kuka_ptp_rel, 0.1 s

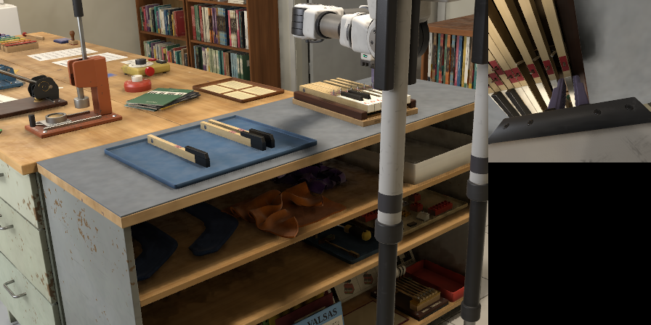R joints 5 90 95 79 88 85 102, 667 -421 64, -1 0 -100, -11 -99 1, 16. Torso joints 640. Camera -723 1136 573, 76 -56 -34, -61 -79 -5

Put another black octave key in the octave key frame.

PTP_REL {A1 -0.05, A2 0.45, A3 -0.36, A4 0.11, A5 -0.35, A6 0.43, A7 -0.04}
GRIP(26.6)
